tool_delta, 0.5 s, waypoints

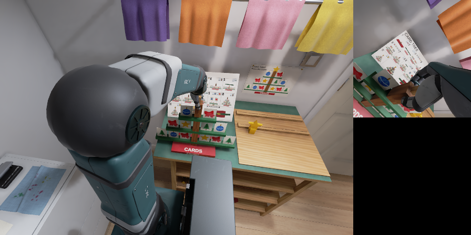R 96 485 534, 22 97 -2, 13 -1 99, 27, tips 16 24 124, 21 66 126, 5 66 126. Base. Head -80 47. Camera 1650, 0 73 68, 100 0 0

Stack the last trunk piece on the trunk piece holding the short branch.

R502499512500500500485t502519495i499487496m500493498 B500500500
